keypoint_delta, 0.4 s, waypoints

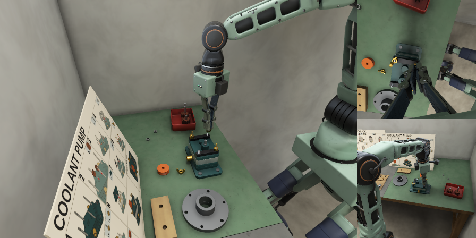R 94 398 586, 0 100 0, 78 0 63, 2. Base. Camera 522, -1 54 84, 100 2 0

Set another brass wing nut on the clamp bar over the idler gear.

R499502500501501502494501496 B500500500
